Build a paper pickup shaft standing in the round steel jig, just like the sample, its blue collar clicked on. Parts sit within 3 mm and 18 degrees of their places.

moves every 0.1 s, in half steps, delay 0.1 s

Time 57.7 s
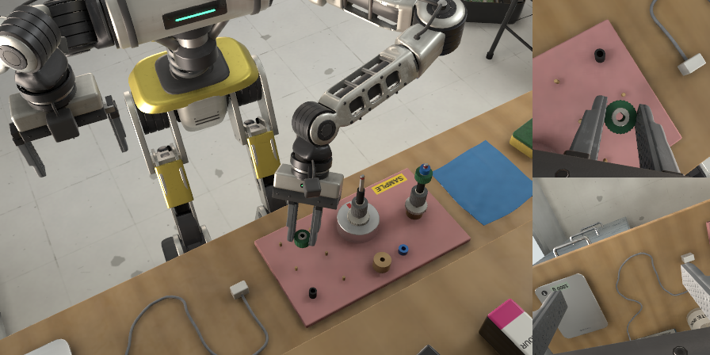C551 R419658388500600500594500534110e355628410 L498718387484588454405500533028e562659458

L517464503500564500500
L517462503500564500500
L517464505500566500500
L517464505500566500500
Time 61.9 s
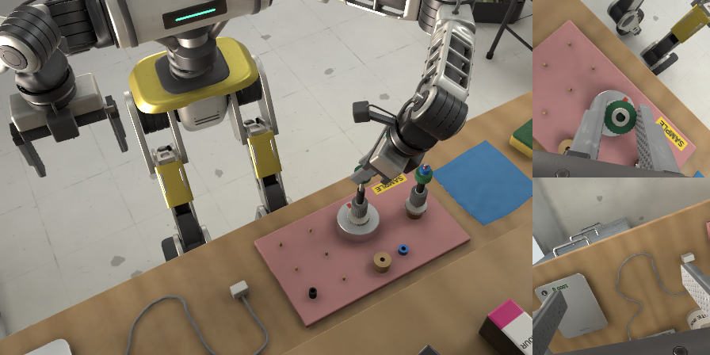C551 R419658388500600500594500534110e355628410 L524696406457587524549500587028e565656463

L500530500
L500534500
L500532500
L502522500
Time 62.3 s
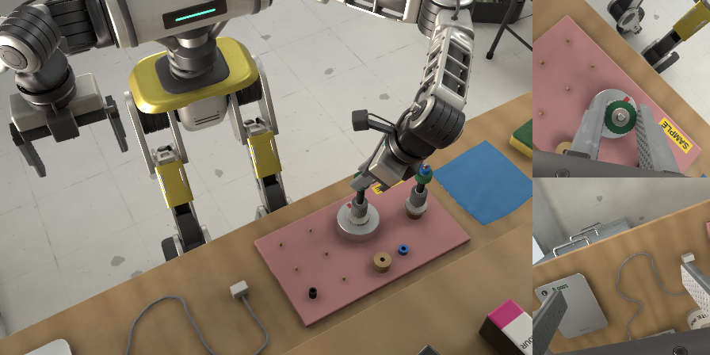C551 R419658388500600500594500534110e355628410 L524701406457587524549500587028e565658463

L502512500
hold
L500500500500500500519
hold
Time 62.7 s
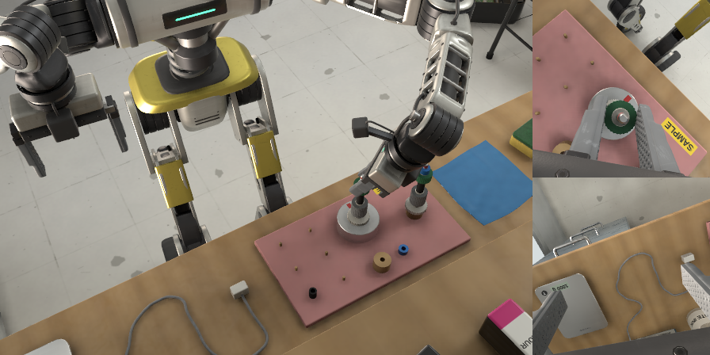C551 R419658388500600500594500534110e355628410 L524705406457587524549500587028e565659463

hold
hold
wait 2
L504476497500498500500
L511456490500492500500
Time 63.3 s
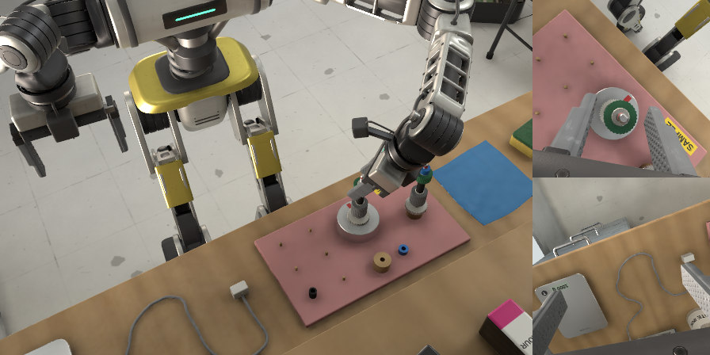C551 R419658388500600500594500534110e355628410 L524705406457587524549500587047e565659463

L537476468500474500500
L563516448500456500488
L567554447500454500500
L558576454500462498500e495522495
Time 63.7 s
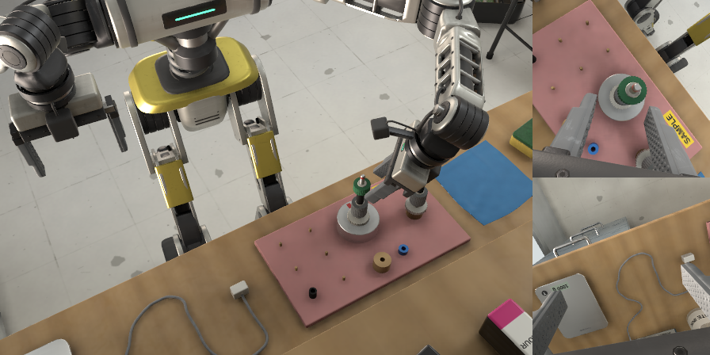C551 R419658388500600500594500534110e355628410 L532701400453587515532500595036e565658463

L547588462500468498500
L538590470500474500500
L522584482500484500500
L507568493
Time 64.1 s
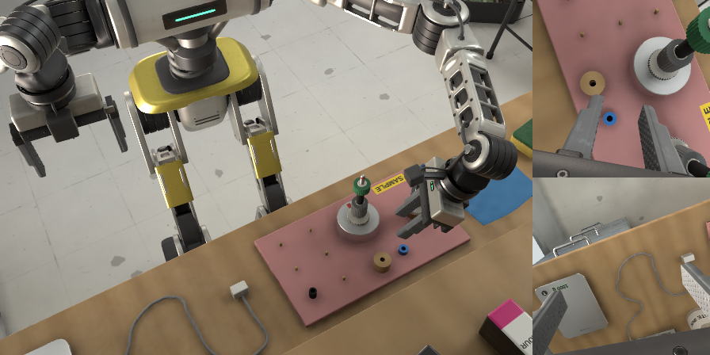C551 R419658388500600500594500534110e355628410 L543719391451587504507499600035e563665460

L502538500
hold
L500500500
hold
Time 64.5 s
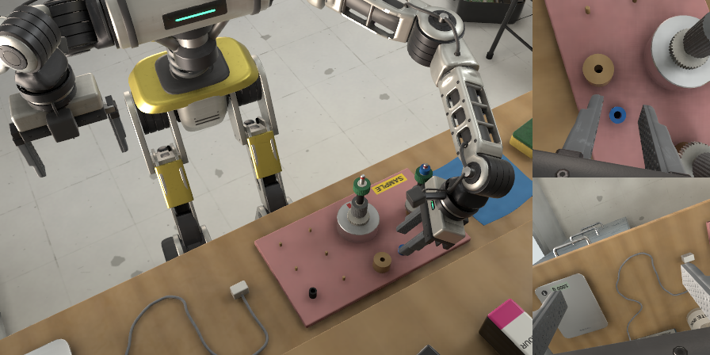C551 R419658388500600500594500534110e355628410 L544728390451587503505500600035e562669460

hold
L500514500
L500526500
L500530500
L500526500500500500493
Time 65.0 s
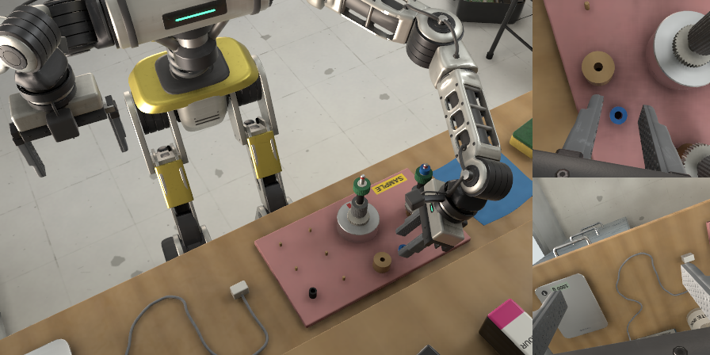C551 R419658388500600500594500534110e355628410 L543731390451587502505500600035e561670459

L500518500
L500510500
L500504500
L500502500
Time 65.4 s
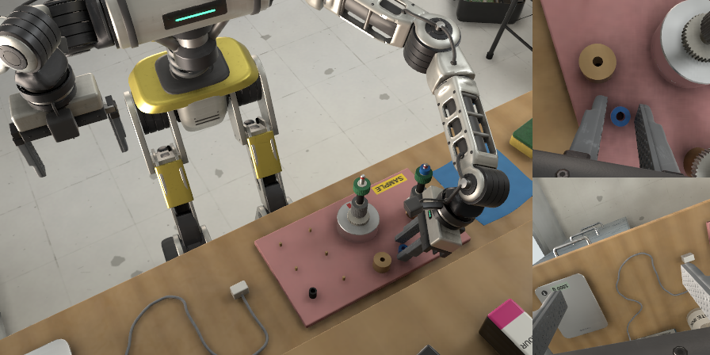C551 R419658388500600500594500534110e355628410 L544735390451587502505500600028e560672459

L500500500500500500472
L500500500
hold
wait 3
L500492500
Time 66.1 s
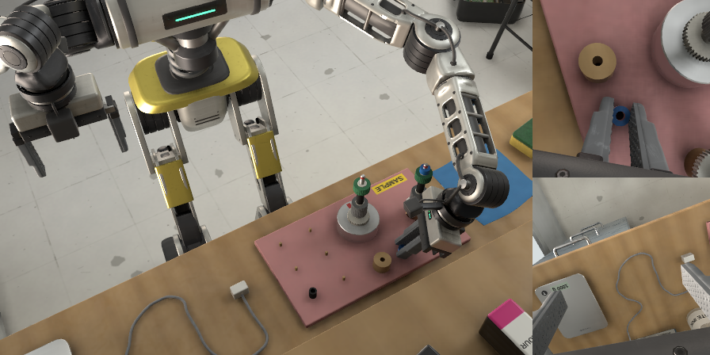C551 R419658388500600500594500534110e355628410 L544735390451587502505500600016e560672459

L500484500
L500474500
L500466500
L500452500
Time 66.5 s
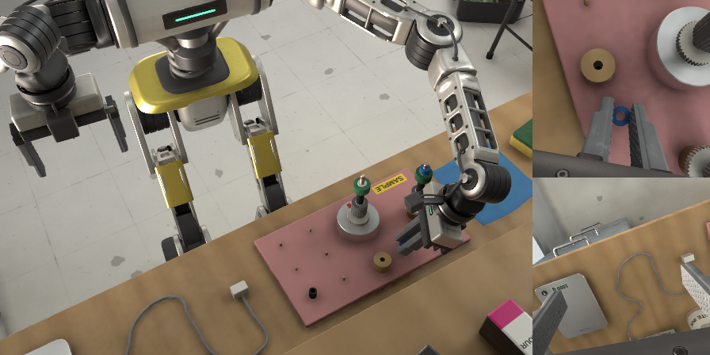C551 R419658388500600500594500534110e355628410 L543731390451587502505500600016e561671459

L498440502
L493430505
L485420510
L480416513
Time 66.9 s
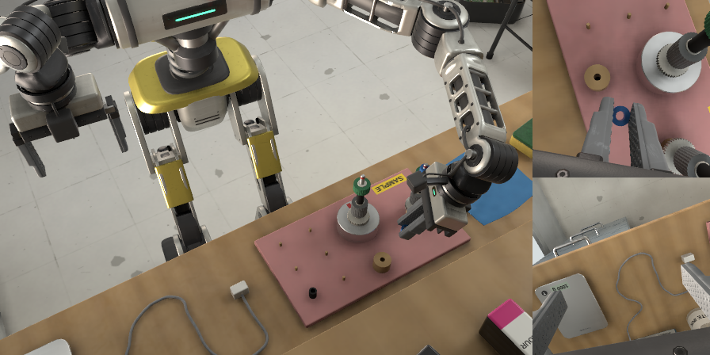C551 R419658388500600500594500534110e355628410 L542717391452587502504500600016e563665461

L476418516e513462520
L476422516e510462515
L478426516
L480442513
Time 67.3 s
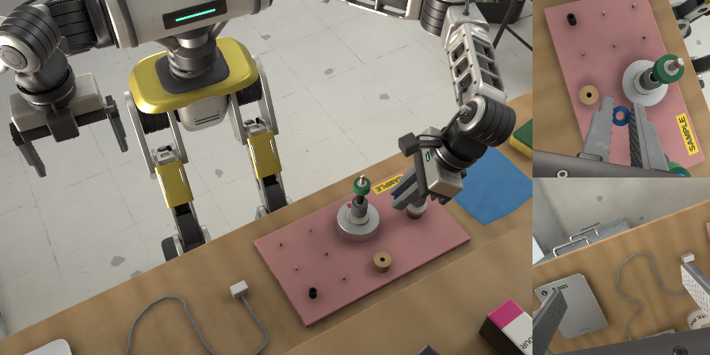C551 R419658388500600500594500534110e355628410 L538699394452588502504500600016e566657465

L483458509
L491478506
hold
hold
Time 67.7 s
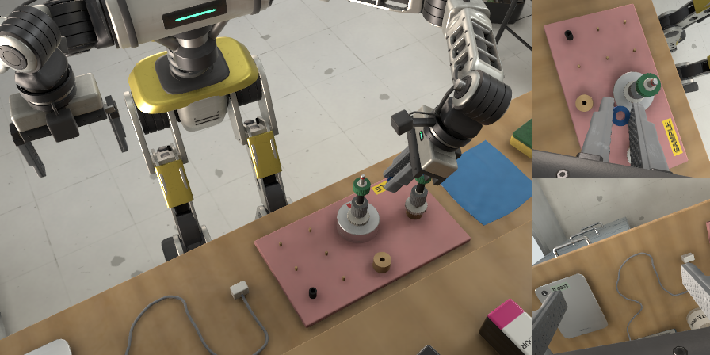C551 R419658388500600500594500534110e355628410 L535691396452587502505500600016e567653466

hold
hold
L484500513
L466502528
L457502537
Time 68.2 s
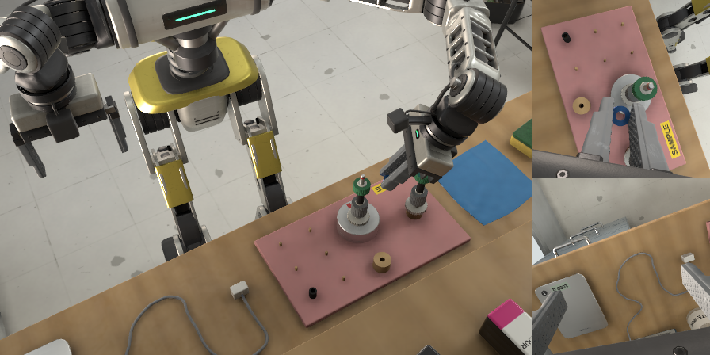C551 R419658388500600500594500534110e355628410 L532691398451587502505500600016e567654467

L457504537
L468512527
L482516515
L495512505
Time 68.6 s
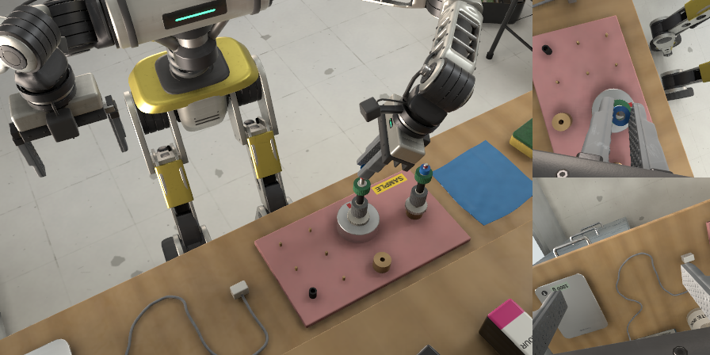C551 R419658388500600500594500534110e355628410 L524693405452587502504500600016e570655472

L498504502
hold
L500500500
hold
L502502500
L502506500
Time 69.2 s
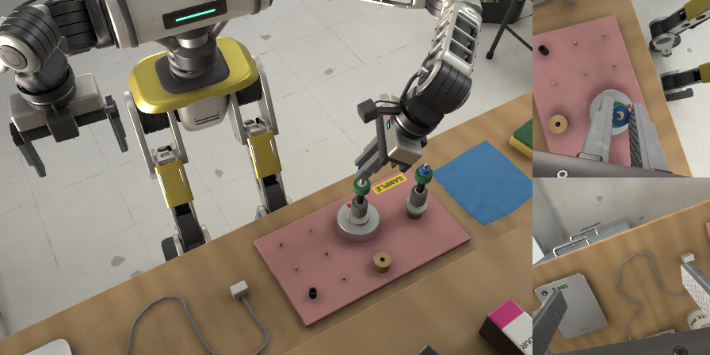C551 R419658388500600500594500534110e355628410 L524694405451587502504500600016e570655473

L500508498
L500510498
L500512500
L500510500
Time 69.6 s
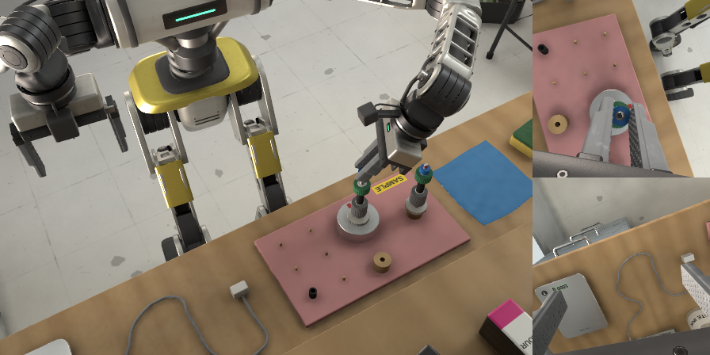C551 R419658388500600500594500534110e355628410 L524696405451587503505500600016e570656473

L500506500
hold
hold
hold
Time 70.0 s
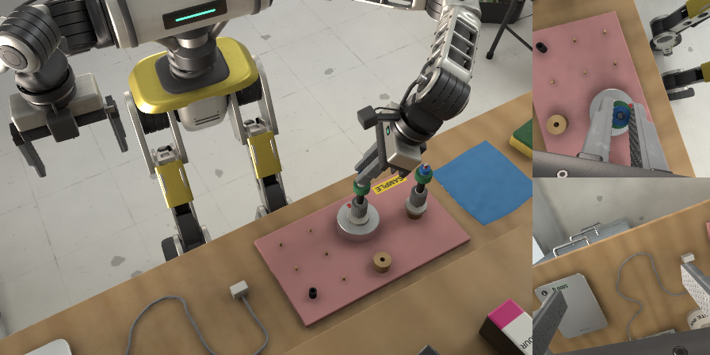C551 R419658388500600500594500534110e355628410 L524697405451587502505500600016e570657473

L500506500
L500512500
L500514500
L500512500
L500508500
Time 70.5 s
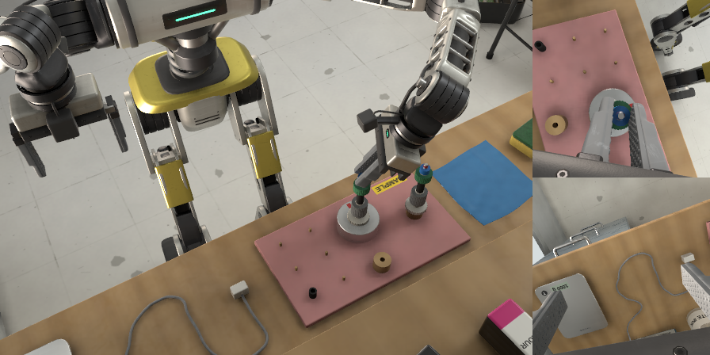C551 R419658388500600500594500534110e355628410 L524699405451587502505500600016e570658473

L500506500
L500506500
L500506500
hold
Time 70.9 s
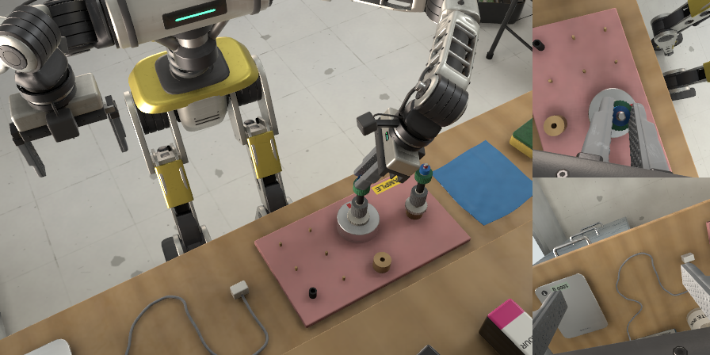C551 R419658388500600500594500534110e355628410 L524701405451587502505500600016e570658473

hold
L500500500
L500496500
L500494500
L500492500
L500494500
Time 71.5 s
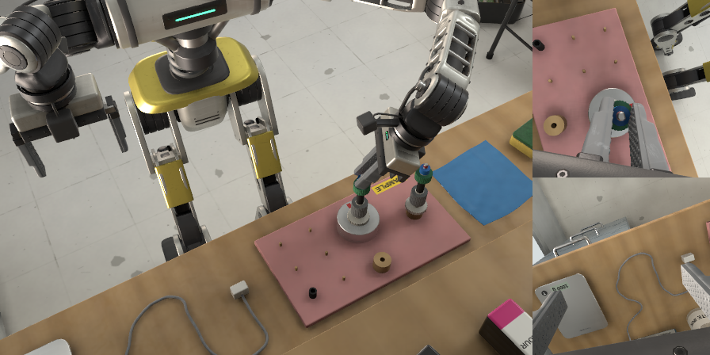C551 R419658388500600500594500534110e355628410 L524700405451587502505500600016e570658473

hold
hold
L500502500
L500506500
L500508500
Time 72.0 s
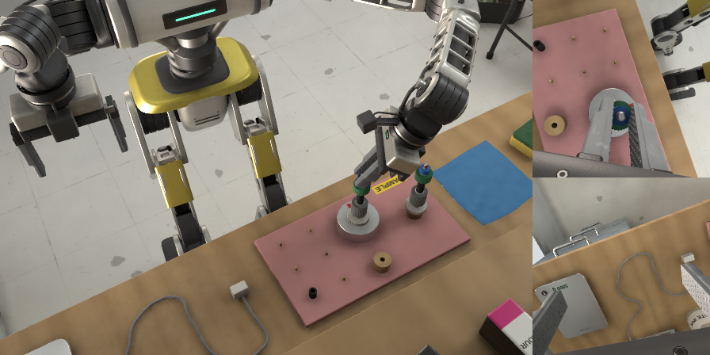C551 R419658388500600500594500534110e355628410 L524700405451587502505500600016e570658473

hold
L500502500
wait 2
L500500500500500500519
hold
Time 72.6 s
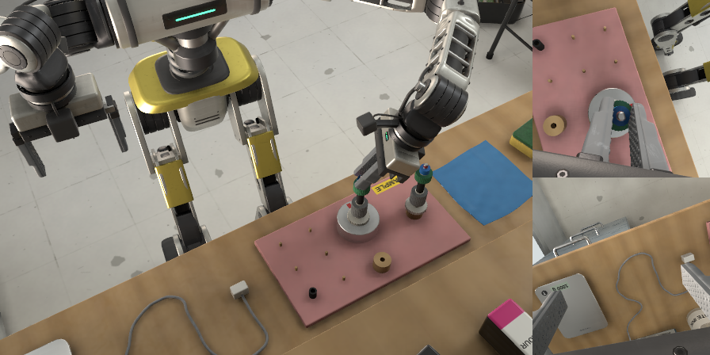C551 R419658388500600500594500534110e355628410 L524701405451587502505500600016e570658473

hold
hold
L500496500
L500488500
L500476500
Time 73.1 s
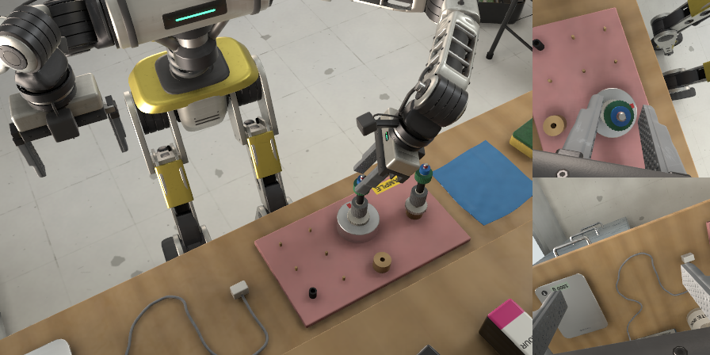C551 R419658388500600500594500534110e355628410 L524701405451587502505500600035e570658473

Re500500500 L500460500e500478500
L506446499
L518434499
L532428499
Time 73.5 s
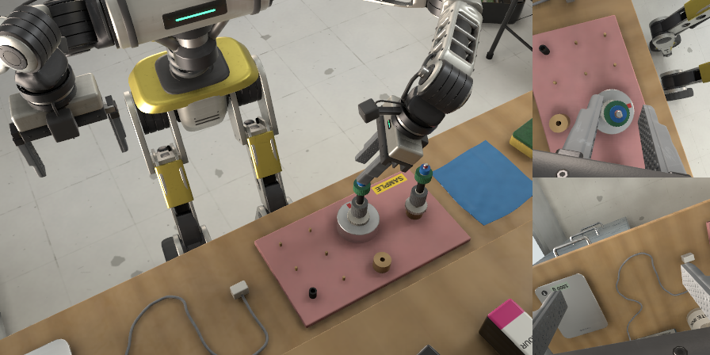C551 R419658388500600500594500534110e355628410 L525692405451587502504500600035e570654473

L542432499
L544442499
L538452498
L526468498
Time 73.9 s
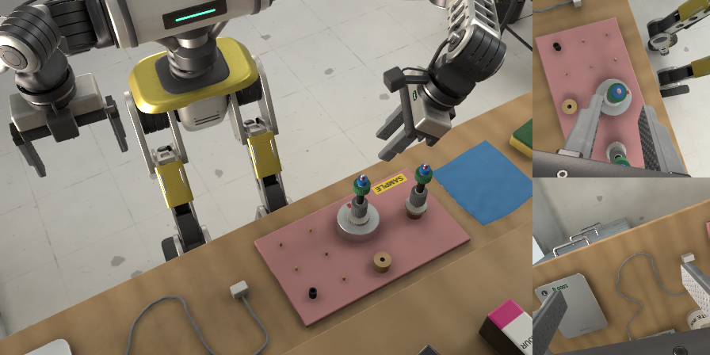C551 R419658388500600500594500534110e355628410 L533678405451587502505500600035e570649473

hold
L502498500
hold
hold
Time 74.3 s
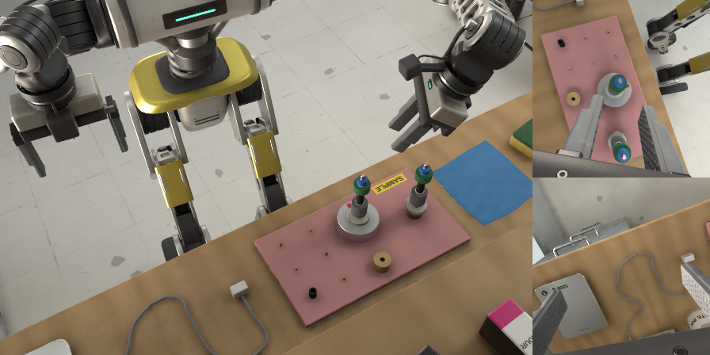C551 R419658388500600500594500534110e355628410 L536673405451587502505500600035e569647472

hold
hold
hold
hold
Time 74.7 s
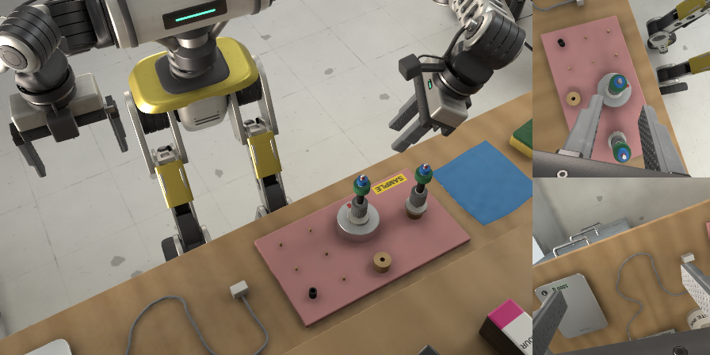C551 R419658388500600500594500534110e355628410 L536673405451587502505500600035e569647472

hold
hold
hold
hold
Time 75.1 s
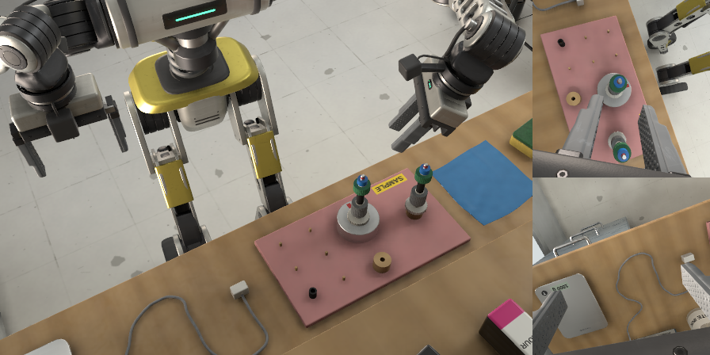C551 R419658388500600500594500534110e355628410 L536673405451587502505500600035e569647472

done
